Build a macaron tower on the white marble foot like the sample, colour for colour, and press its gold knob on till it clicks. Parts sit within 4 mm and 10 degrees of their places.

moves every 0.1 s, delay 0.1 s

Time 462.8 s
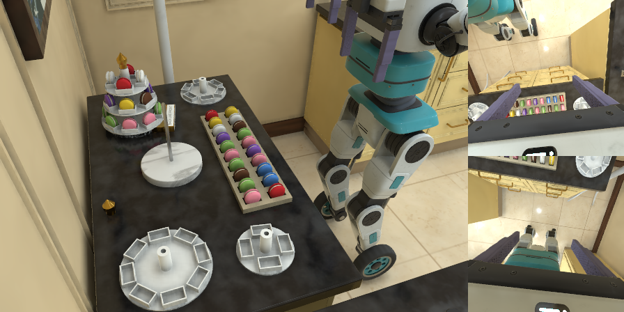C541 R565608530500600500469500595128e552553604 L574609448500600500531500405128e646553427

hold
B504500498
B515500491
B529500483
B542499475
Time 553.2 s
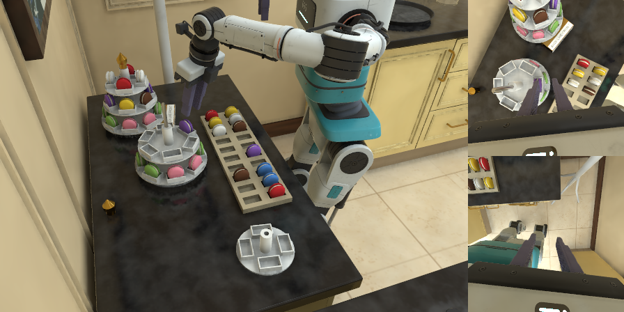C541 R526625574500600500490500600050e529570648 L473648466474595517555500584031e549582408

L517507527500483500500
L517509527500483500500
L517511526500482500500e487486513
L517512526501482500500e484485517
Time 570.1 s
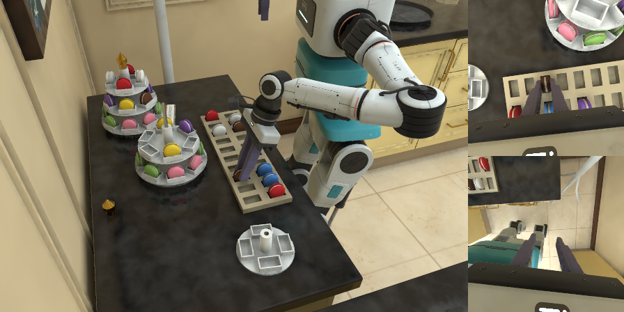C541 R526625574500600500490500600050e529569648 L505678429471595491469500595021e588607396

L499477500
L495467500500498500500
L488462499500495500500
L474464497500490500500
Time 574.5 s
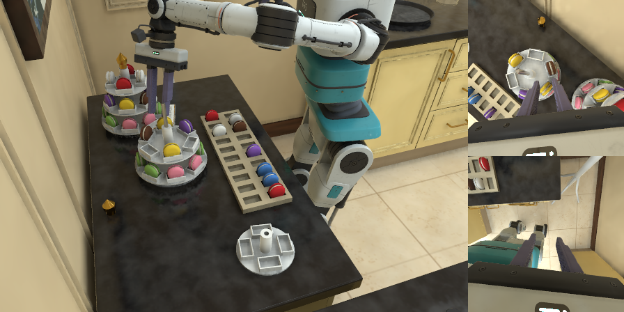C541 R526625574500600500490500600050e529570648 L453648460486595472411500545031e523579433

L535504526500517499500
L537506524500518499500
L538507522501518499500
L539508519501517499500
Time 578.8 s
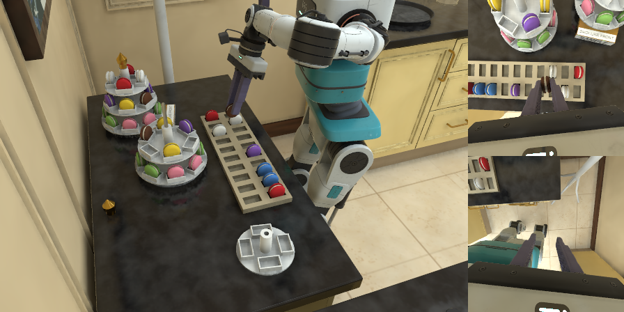C541 R526625574500600500490500600050e529570648 L497657475474595485447500585021e539580415

L480482475499482501500
L480483475499482501500
L480484474500482500500
L480485474500482500500
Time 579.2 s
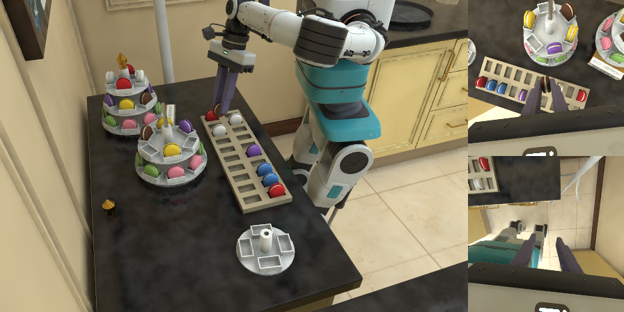C541 R526625574500600500490500600050e529570648 L488649463480595478426500567021e541579414

L480487474499482501500e499494503
L480489474499482501500e497494505
L479491474499482501500
L479495473499482500500
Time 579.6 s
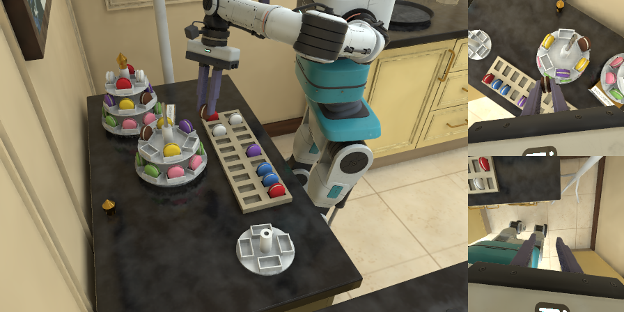C541 R526625574500600500490500600050e529570648 L479644452486595473410500545021e540577416

L480505474499483500500
L482515477500486501500
L488521485500491501500
L495521494
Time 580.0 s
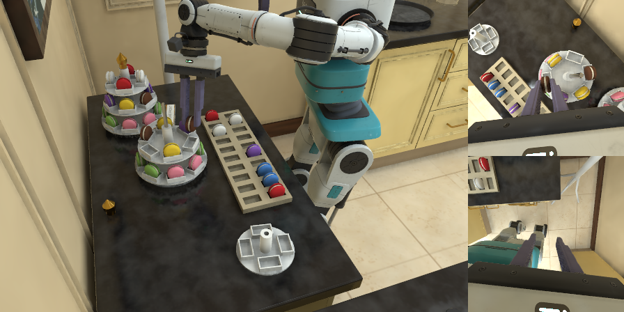C541 R526625574500600500490500600050e529570648 L472649442493595471403500525021e537580417

L499513499
L500504501500500501500
hold
L500500500
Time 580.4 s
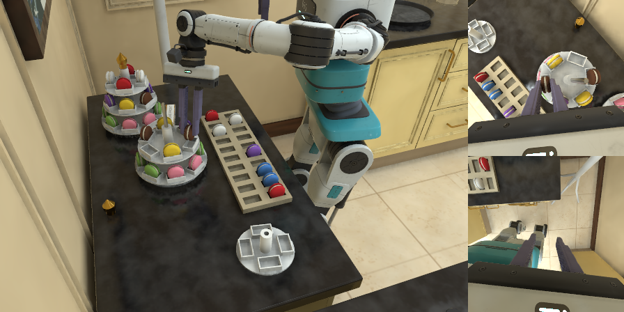C541 R526625574500600500490500600050e529570648 L472653442492595470403500524021e536582417

L500501500
L500505499
L500509498500500499500
L500512499
L500513500500500500510
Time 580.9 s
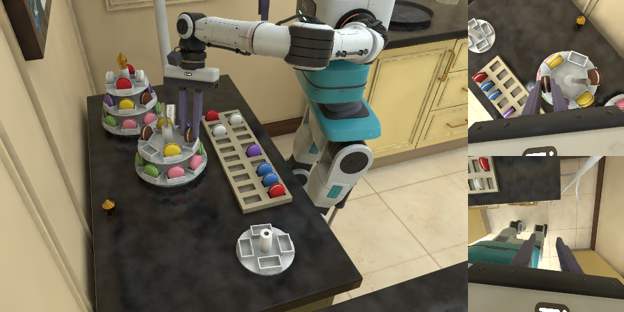C541 R526625574500600500490500600050e529570648 L472656442493595470403500524021e536583417

L500508501
L500502500
hold
hold
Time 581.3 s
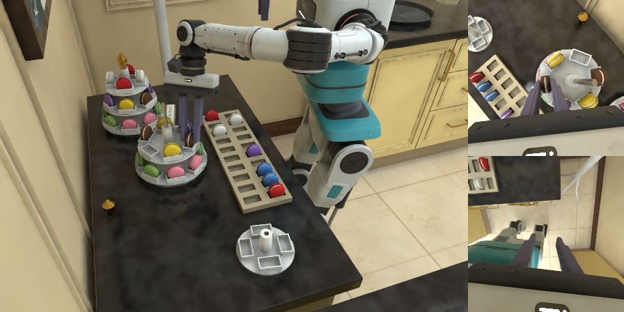C541 R526625574500600500490500600050e529570648 L471658442493595470403500524031e536584417

hold
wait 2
L501489500
L503477501500502500500
L512475504502508499500e513489494
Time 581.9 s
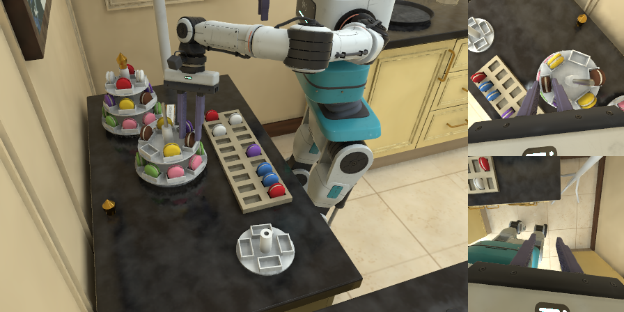C541 R526625574500600500490500600050e529570648 L472653442492595470403500525031e537582416

L522481507504514498500
L527491509505517498500
L527500509505517497500
L527506509505518497500
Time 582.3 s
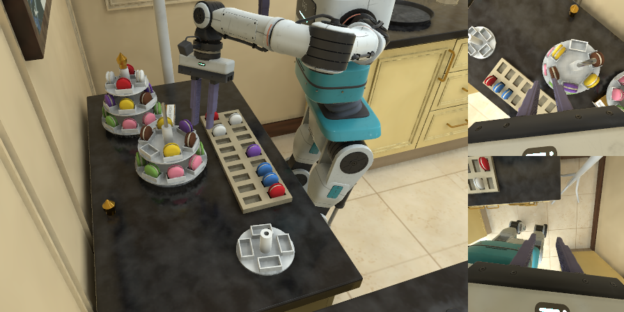C541 R526625574500600500490500600050e529570648 L483649445489597479412500547031e546582410

L527509509505518497500
L527511508505518496500
L526512508504518495500
L526514508504518495500
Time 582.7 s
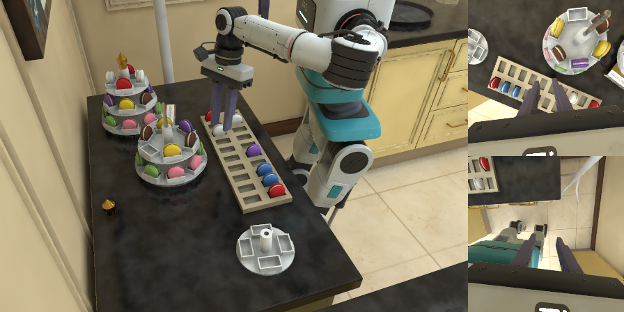C541 R526625574500600500490500600050e529570648 L494653449489599489428500570031e555587404

L526515508504518495500
L526516507504517495500
L525516507503517495500e513507494
L525517507503518495500e512507495
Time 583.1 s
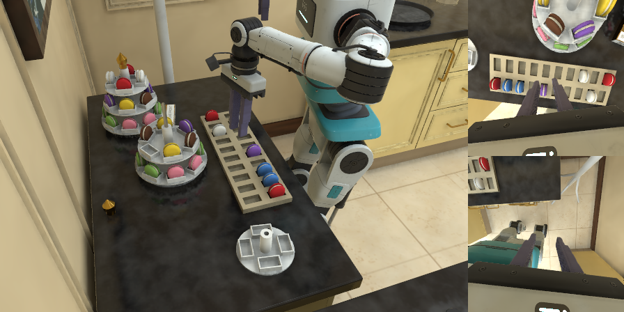C541 R526625574500600500490500600050e529570648 L504659452493600496447500585031e560591401

L525518507503517495500e510509496
L520520505502513496500e507508497
L512520503501508497500
L505512501500504498500
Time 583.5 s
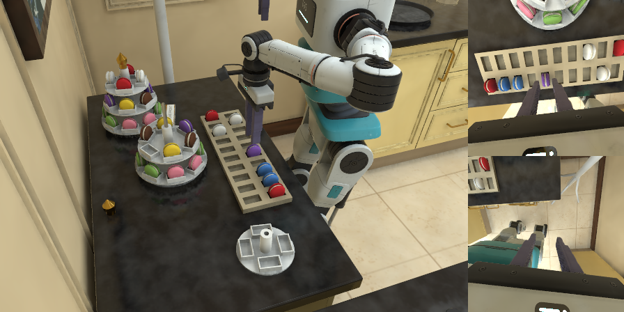C541 R526625574500600500490500600050e529570648 L514668455499600500468500595031e565595399

hold
L500500500
hold
L500502500
L500509499
